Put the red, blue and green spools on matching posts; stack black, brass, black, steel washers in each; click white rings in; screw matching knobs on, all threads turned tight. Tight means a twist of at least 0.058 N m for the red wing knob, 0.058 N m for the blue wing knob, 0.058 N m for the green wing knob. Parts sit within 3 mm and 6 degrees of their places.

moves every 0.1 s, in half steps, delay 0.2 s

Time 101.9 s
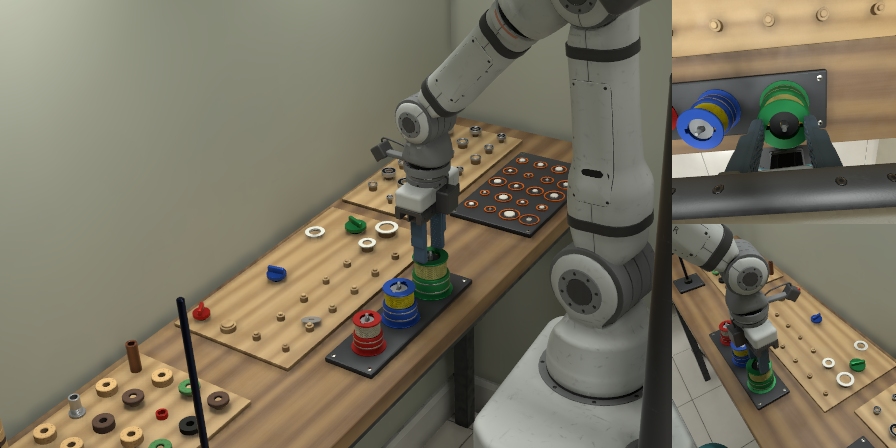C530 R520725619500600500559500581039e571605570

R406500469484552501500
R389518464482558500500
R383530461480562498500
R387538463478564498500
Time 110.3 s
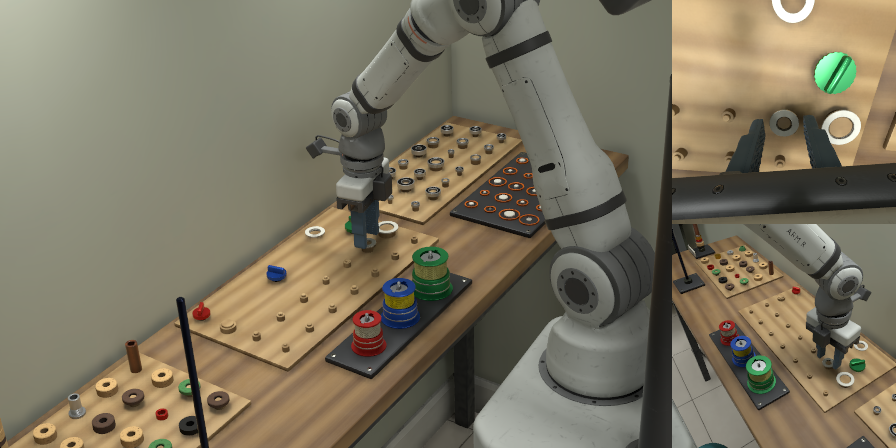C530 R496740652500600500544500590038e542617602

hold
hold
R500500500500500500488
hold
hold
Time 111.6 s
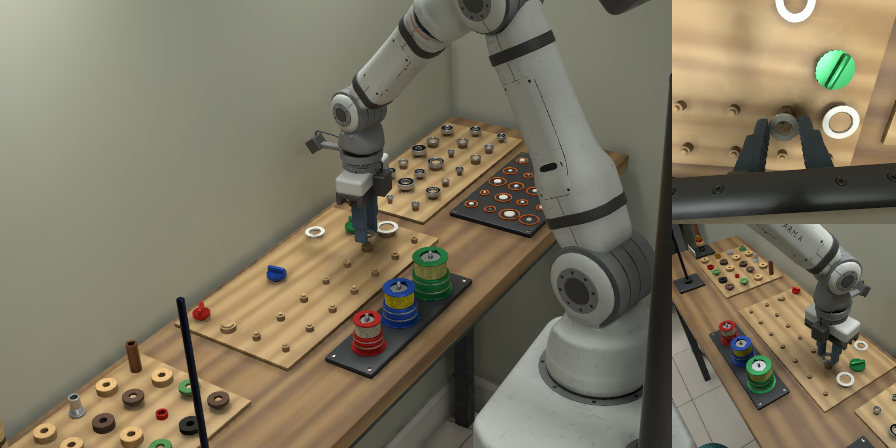C530 R496735650500600500544500590029e544616600

R499458392
R498468385
R497478383
R497484381
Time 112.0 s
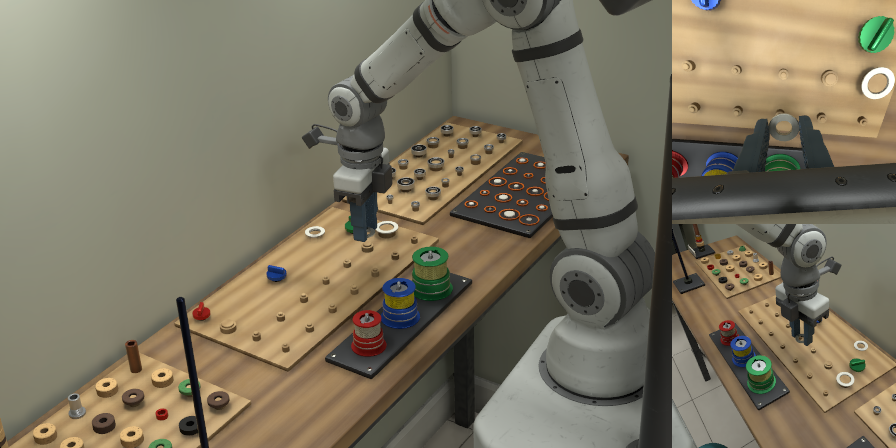C530 R496724629500600500544500590029e554608583

R498488379
R499492380
R499496384
R498502389
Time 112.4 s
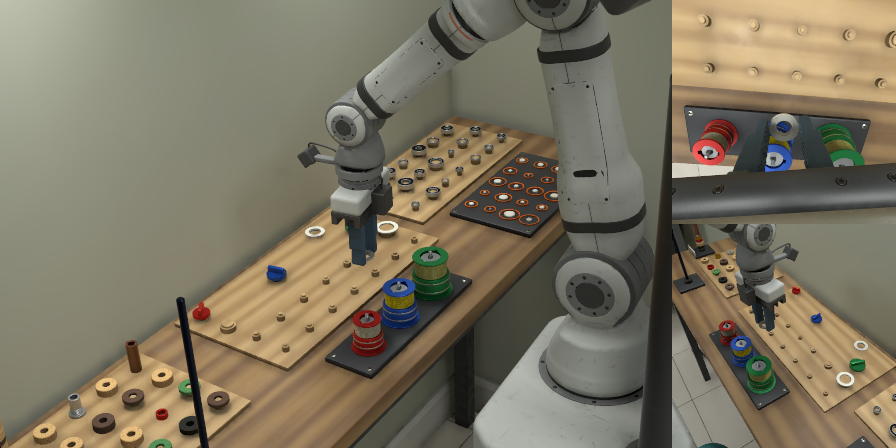C530 R495721606500600501544499590029e562606573

R498506406
R498508426
R499506453
R497506473
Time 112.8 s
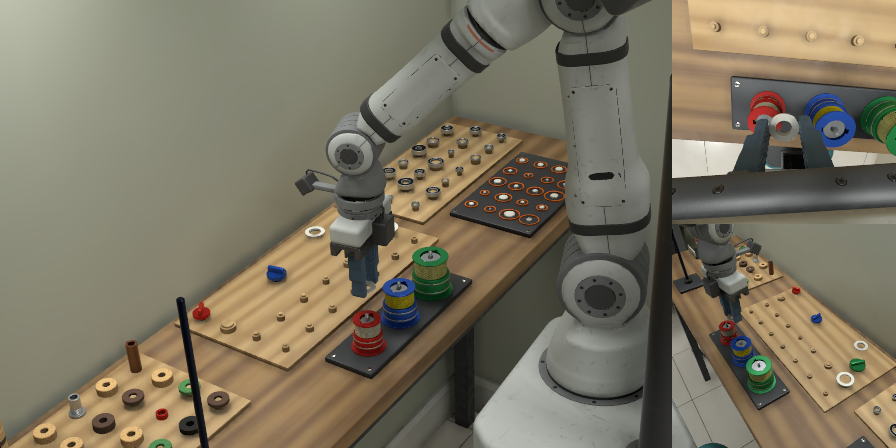C530 R495722588500600501544499590029e565605569

hold
hold
R500500500
hold
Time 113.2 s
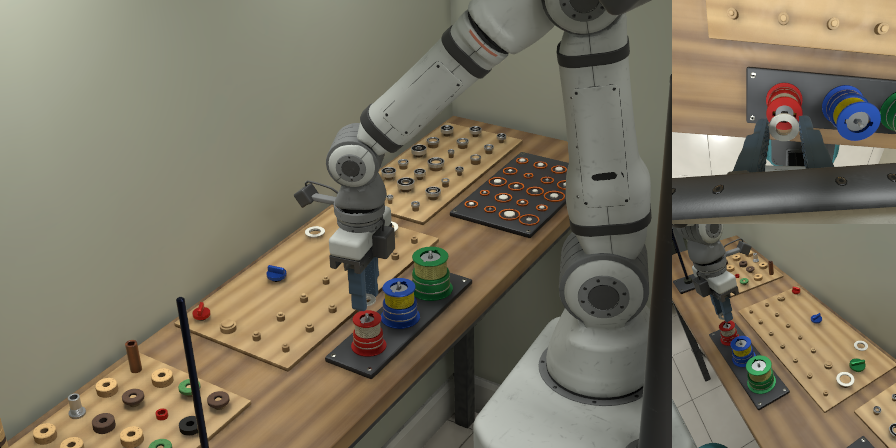C530 R495723583500600500544500590029e565605568

hold
R500508500
R502518500
R500530500
R500534500
R500528500
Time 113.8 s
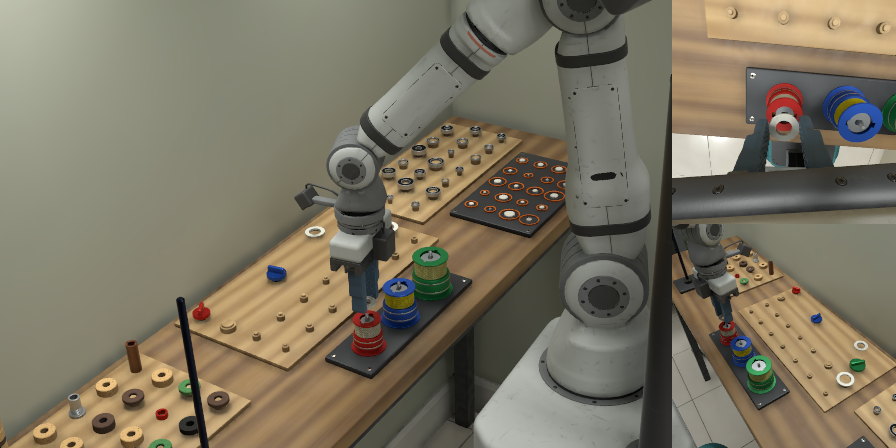C530 R495725583500600500544500590029e563605569

R500518500
hold
hold
hold
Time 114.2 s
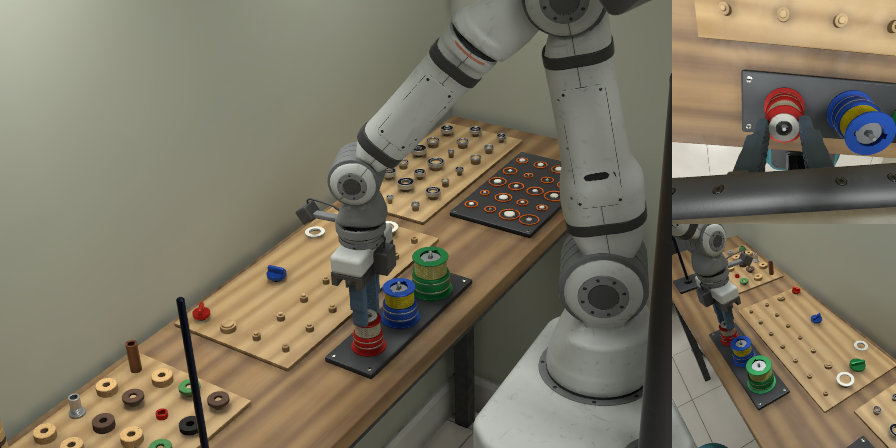C530 R495730583500600500544500590029e560606569

R500500500500500500510
R500500500500500500505
hold
hold
R500496500
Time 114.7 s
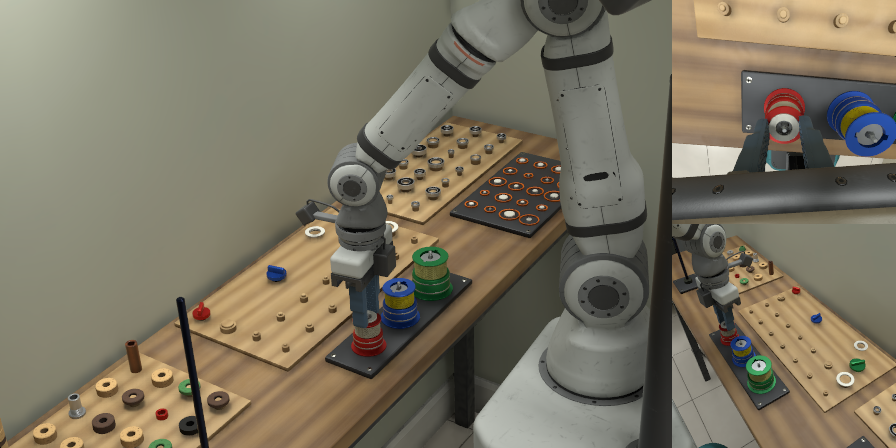C530 R495730583500600500544500590032e560606569

R500490500
R500486500
hold
hold
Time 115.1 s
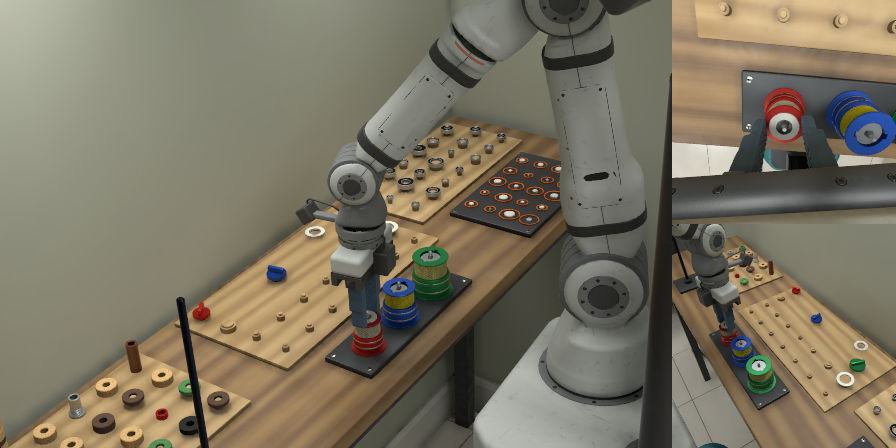C530 R495729583500600500544500590034e561606569

hold
R500500500500500500483
hold
hold
hold
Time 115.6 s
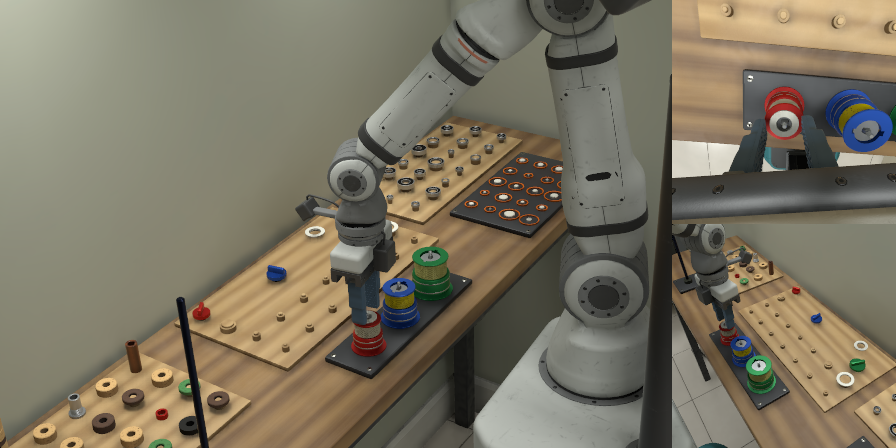C530 R495728583500600500544500590032e561606569

hold
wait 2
R500506500
R500512500
R500516500
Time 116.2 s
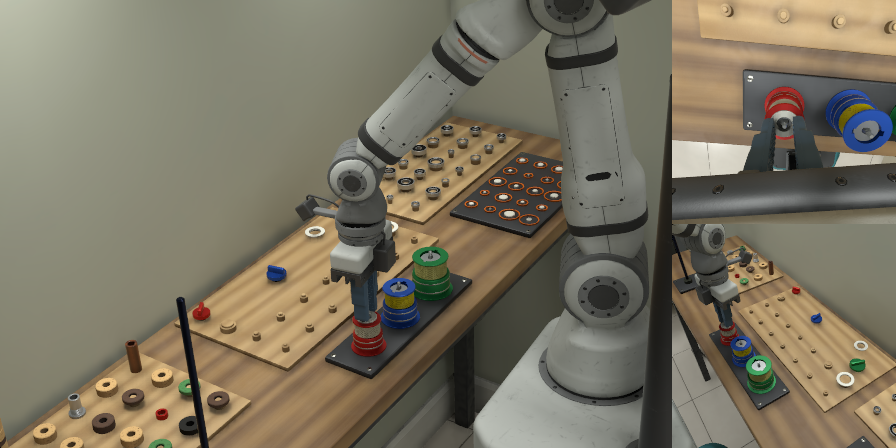C530 R495728583500600500544500590017e561606569

R500518500
R500524500
R500526500
R500526500
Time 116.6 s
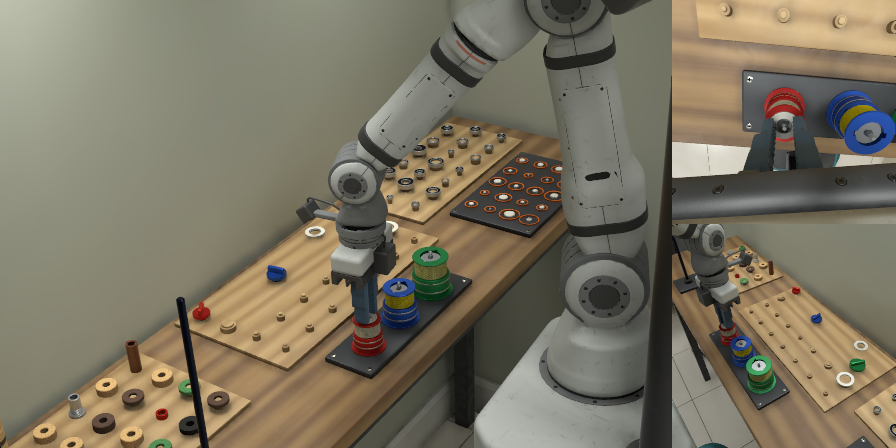C530 R495730583500600500544500590017e560606569

hold
R500514500
R500502500
R500498500
hold
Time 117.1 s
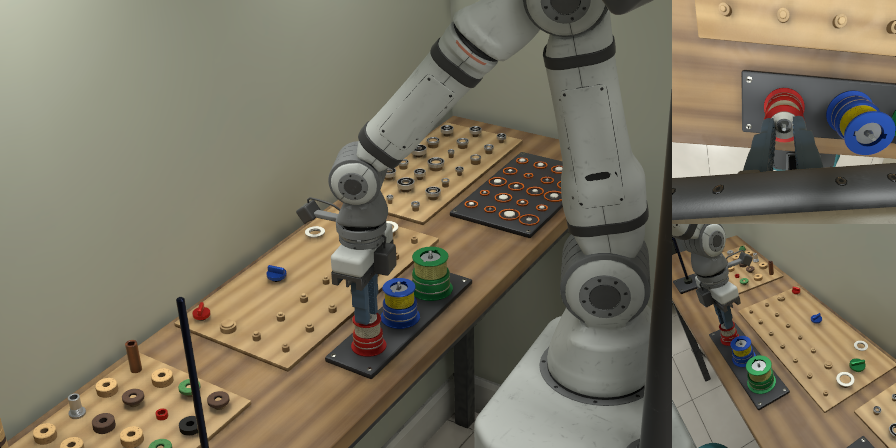C530 R495730583500600500544500590017e560606569

hold
hold
R500488500500500500526
R499476504
R495468526
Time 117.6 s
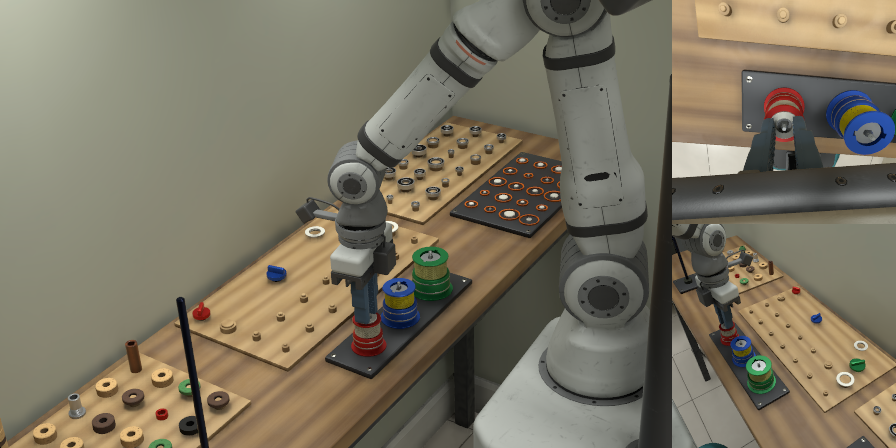C530 R495729583500600500544500590017e560606569

R488472551
R479484584
R473496605500502500500
R472504619
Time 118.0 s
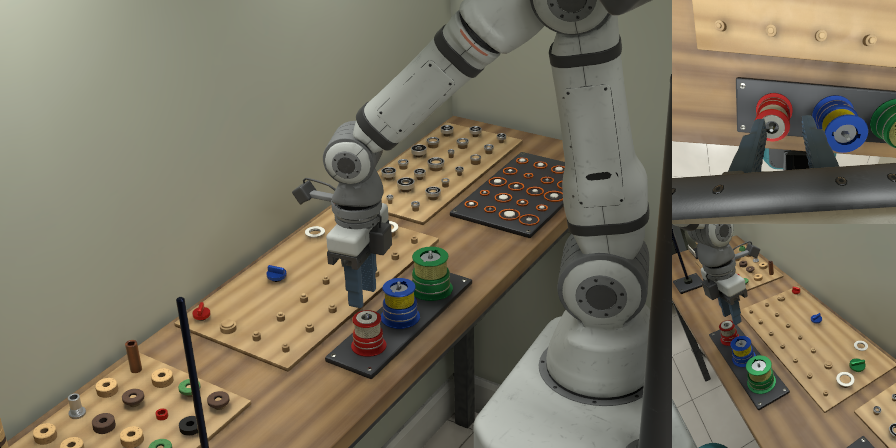C530 R492724592500600500544500590043e561606571

R472508621502502500500
R472512619502502500500
R470516618
R470518618502502500500
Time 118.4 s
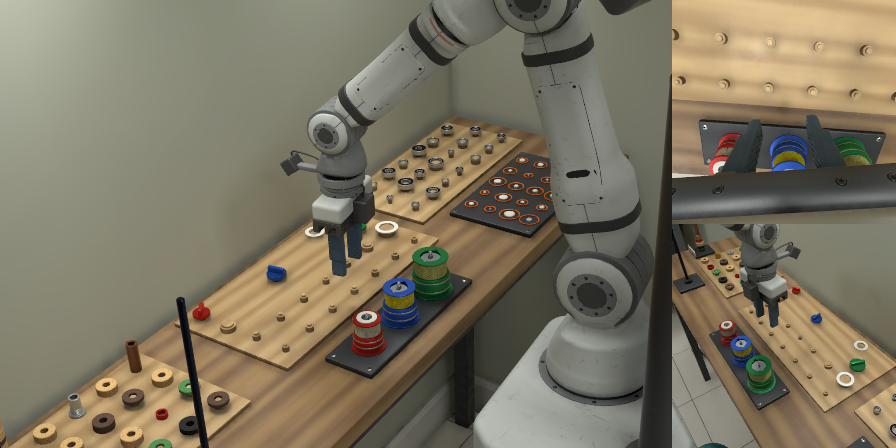C530 R487725616500600499545501589043e551608580

R472520619502502500500
R472520619
R470522618502502500500
R471524615
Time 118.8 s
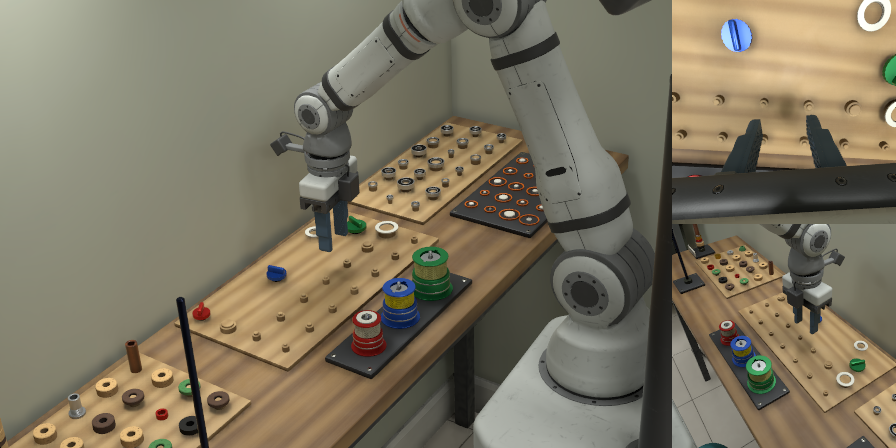C530 R482728636500600499546501589043e543613590

R475526607502502500500
R478524589
R482522570500502500500
R487516544
